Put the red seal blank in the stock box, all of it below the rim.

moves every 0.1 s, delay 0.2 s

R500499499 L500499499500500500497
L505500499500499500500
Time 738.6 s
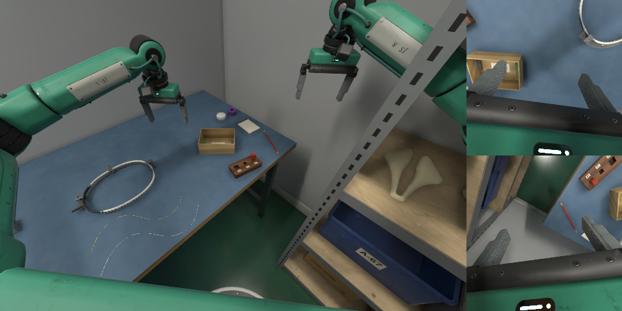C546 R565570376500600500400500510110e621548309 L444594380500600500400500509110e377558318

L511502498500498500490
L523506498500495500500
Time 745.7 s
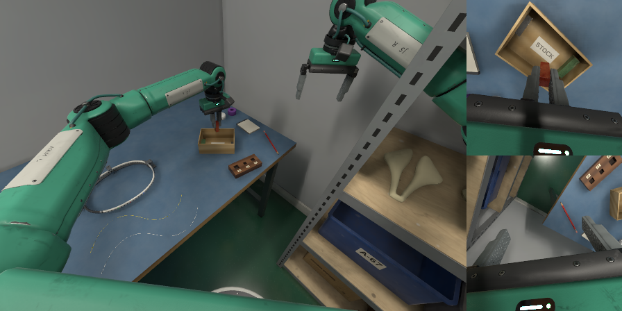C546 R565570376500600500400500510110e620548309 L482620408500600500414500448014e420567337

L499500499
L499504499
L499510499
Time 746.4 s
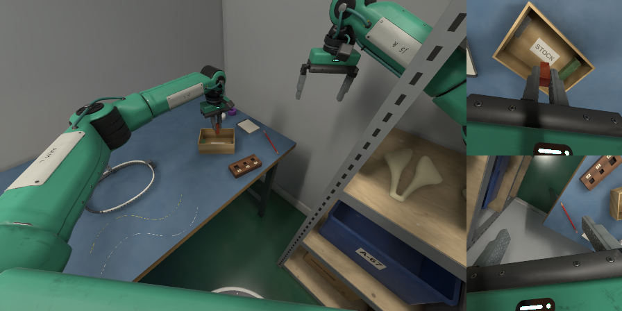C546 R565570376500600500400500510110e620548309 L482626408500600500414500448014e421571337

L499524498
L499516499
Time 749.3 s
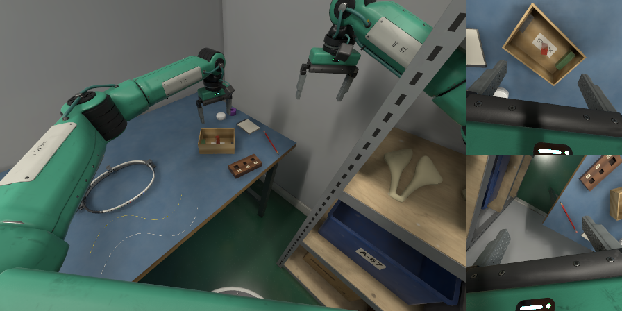C546 R565570376500600500400500510110e620548309 L482609408500600500414500448110e420561338

hold
hold
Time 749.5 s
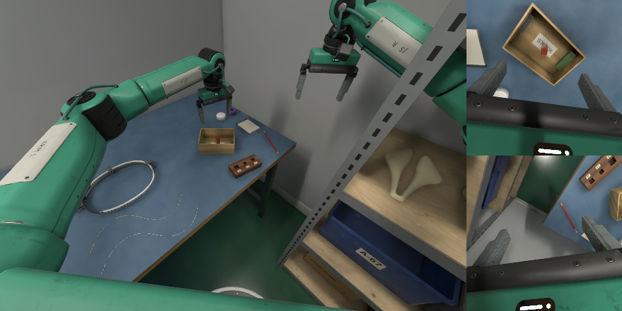C546 R565570376500600500400500510110e620548309 L482609408500600500414500448110e420561338

hold
hold
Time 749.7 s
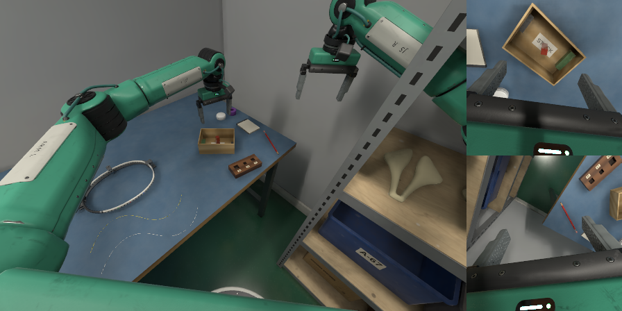C546 R565570376500600500400500510110e620548309 L482609408500600500414500448110e420561338

hold
hold
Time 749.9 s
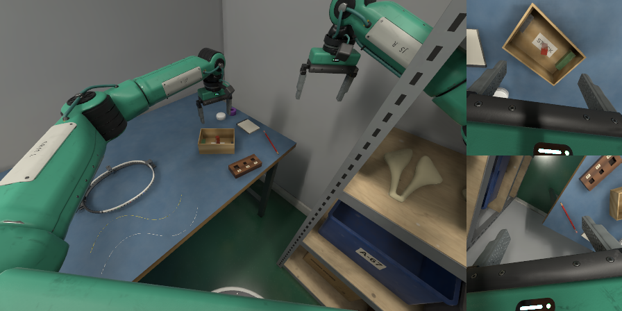C546 R565570376500600500400500510110e620548309 L482609408500600500414500448110e420561338

done
